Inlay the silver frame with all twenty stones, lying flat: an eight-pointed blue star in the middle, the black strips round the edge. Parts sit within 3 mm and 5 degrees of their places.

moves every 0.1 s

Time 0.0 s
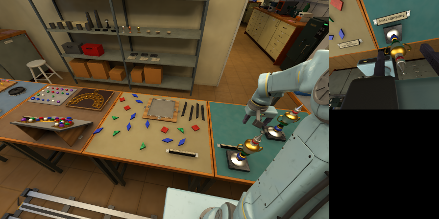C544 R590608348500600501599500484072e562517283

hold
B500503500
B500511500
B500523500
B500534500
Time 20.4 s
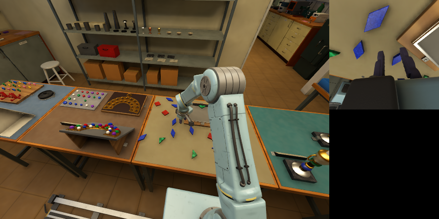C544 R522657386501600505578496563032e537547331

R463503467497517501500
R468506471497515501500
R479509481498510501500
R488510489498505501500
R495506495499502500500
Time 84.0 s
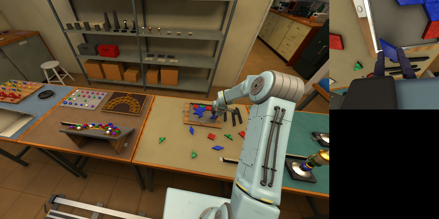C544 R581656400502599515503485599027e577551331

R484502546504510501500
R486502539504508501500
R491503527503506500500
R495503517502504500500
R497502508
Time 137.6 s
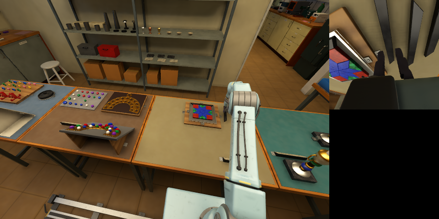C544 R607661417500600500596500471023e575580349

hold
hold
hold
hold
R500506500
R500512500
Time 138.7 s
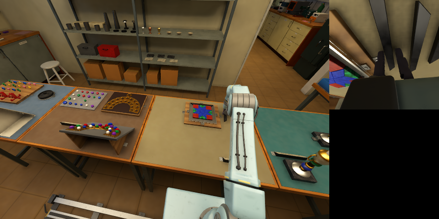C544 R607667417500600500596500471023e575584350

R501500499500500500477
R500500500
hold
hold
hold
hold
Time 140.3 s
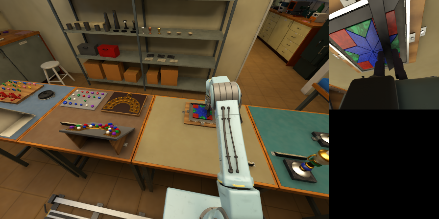C544 R571656418504600499597496478016e553570348

R448500502500496498500
R448500502499496499500
R453501501499497499500
R460503501500498499500
R471504501500499499500
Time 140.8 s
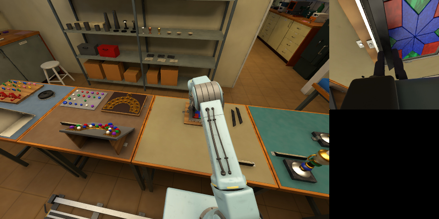C544 R546656419507600499598493483016e537570347

R483504501500499499500
R493502500
hold
R500499500
hold
hold
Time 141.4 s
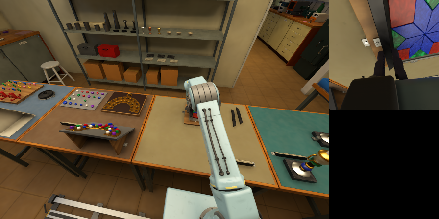C544 R543657419507600499598493484016e534570347

R500503500
R500506500
R501507500
R502505500
R503503500
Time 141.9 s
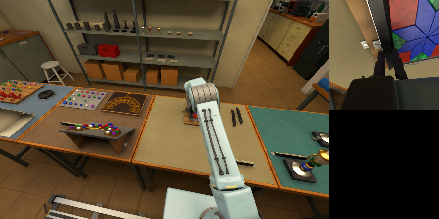C544 R544660419507600499598493484016e534572347

R504502499500500499500
R502502499499500495500
R500503500498500492500
R498504501499500492500
R499502500499500494510
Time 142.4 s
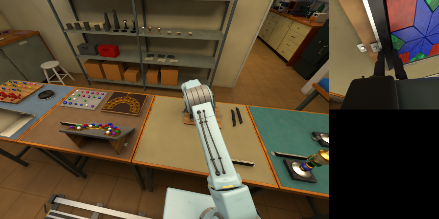C544 R545661419516599498597483484016e530574348

R500501500499500497505
hold
hold
hold
hold
R500494500
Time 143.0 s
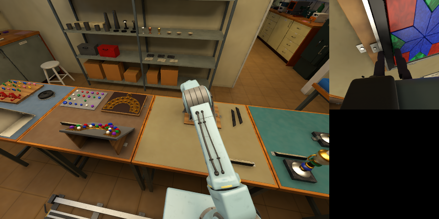C544 R545662419519598497597481484022e529576348

R503488499500500500503
R516489498
R532493498501500502500
R544497497501500503500
R550498496501501504500
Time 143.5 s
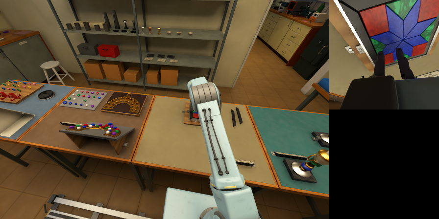C544 R554657418517598498597482484025e536571347

R551500496500501504500
R553500496500500503500
R551500496501500503500
R551500496501501504500
R553500496501501504500
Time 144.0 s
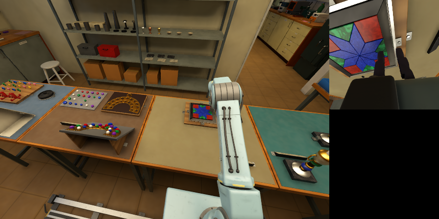C544 R585657416510599499598490482025e556570348

R552501496501500503500
R551500496501500503500
R552500496500501503500
R552501496500501504500
R551502496501500504500
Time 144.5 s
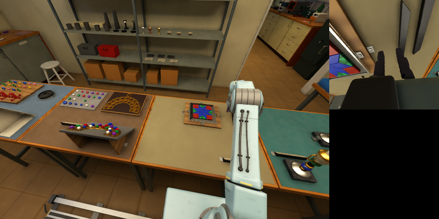C544 R613657414504600499598496481025e577577347

R546504497501500503500
R538506497501501502500
R526508498
R515508499500500501500
R506505500
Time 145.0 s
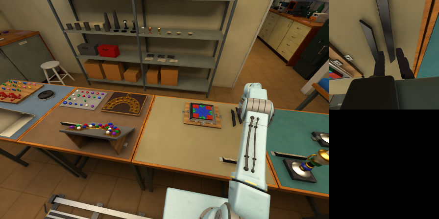C544 R631660413500600500598500481025e591588346

R502502500
hold
hold
hold
R500506500
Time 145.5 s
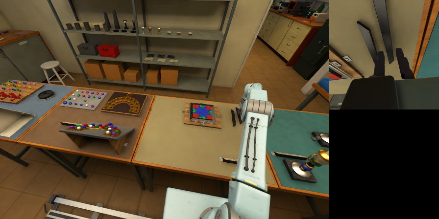C544 R632661413500600500598500481025e591589346

R500511500
R500513500
R500511500
R501507500
R502503500
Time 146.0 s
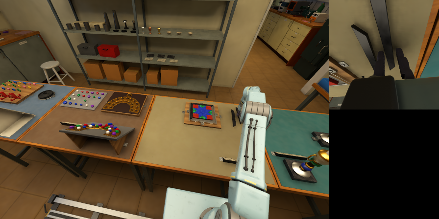C544 R632666413500600500598500481025e591592346

hold
hold
R500501500500500500475
hold
R500500500
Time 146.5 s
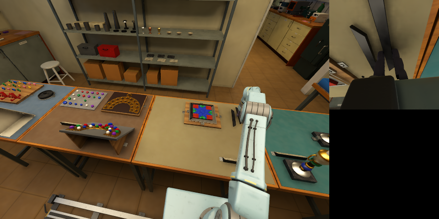C544 R632667413500600500598500481017e592592346

hold
hold
hold
R500493500500501500500
R499486500500502500500
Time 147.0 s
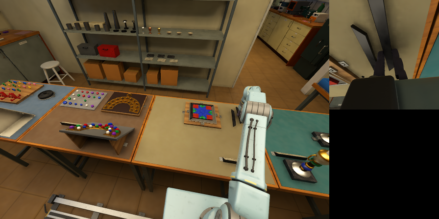C544 R632665413500600500598500480016e592592346

R496483501500507500500
R494484501500513500500
R492488501500516501500
R492490501500517501500
R491493501500519501500
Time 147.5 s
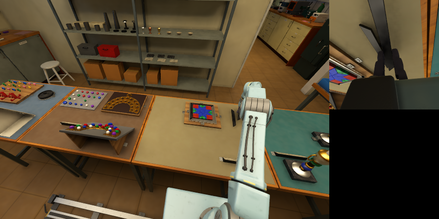C544 R628658413499600501589502455016e589586346

R491495501500519500500
R491496501500518500500
R492496501500518501500
R491497501499519501500
R491498501499519501500e488499504
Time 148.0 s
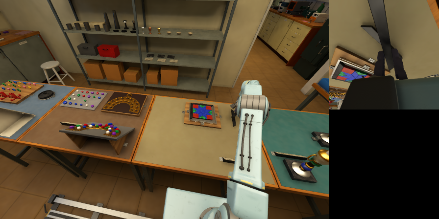C544 R623656414497600501568502427016e584583347

R491499501500518501500e488497504
R491500501500518500500e490496502
R491500501499519500500
R491500501499518501500
R491499501500518501500
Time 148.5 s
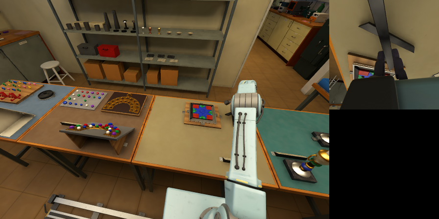C544 R619656414496600501539502408016e579582348

R492499501500518500500
R491500501499518500500
R491500501499518501500
R491500501500519501500
R491499501499519501500
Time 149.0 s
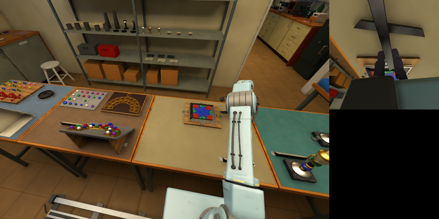C544 R614656415495600502504502400016e574581349

R492499501499518501500
R492500501499518501500
R491500501499519500500
R491500501499518500500
R491500501499518501500
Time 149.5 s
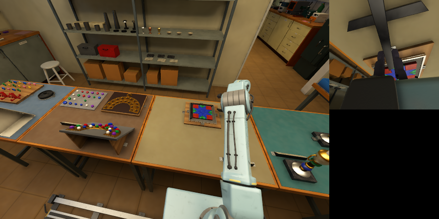C544 R609656415494600501470500405016e569581350

R491499501499518501500
R491500501499518501500
R491500501499519501500
R492500501499519501500
R491500501499518501500
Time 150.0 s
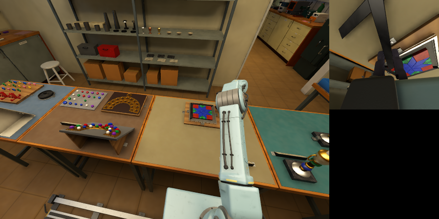C544 R604656416492600502438497421016e564581351

R491499501499518500500
R491499501499518500500
R491500501499518501500
R491500501499518501500
R492500501499519501500
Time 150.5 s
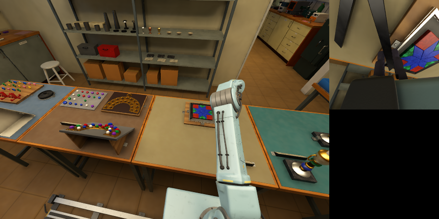C544 R599656416492600502415494447016e559581352

R491500501499519501500
R492500501498518501500
R491500501498518501500
R491500501498518501500
R491501500499518501500
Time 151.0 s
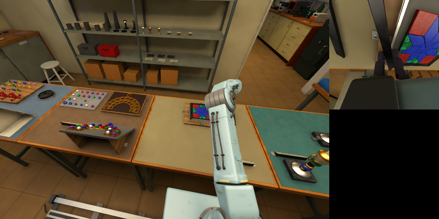C544 R595656417490599502402491480016e554582353

R491501501499519501500
R491501501498518501500
R492501501498516500500e489505502
R493501501499515500500e489506503
R495502500499511500500
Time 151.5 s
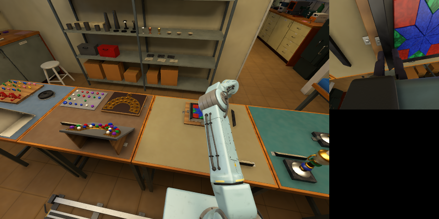C544 R590657417490599503401490511016e549584353

R497503500499507501500
hold
R499500500500501500500
hold
hold
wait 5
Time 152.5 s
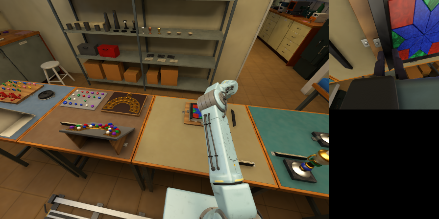C544 R589658417489599502402489516016e547585353

R500503500
R499507501501500501500
R499508501
R499505500
R498503500
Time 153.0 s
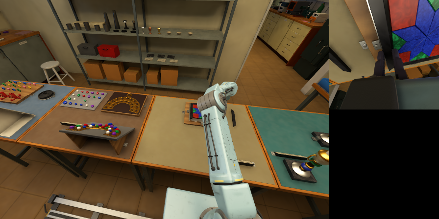C544 R589660417488599503402488516016e548586354

R497502500
R498502500501500505500
R500503500502500511500
R502503500502500511500
R501503500501500508510
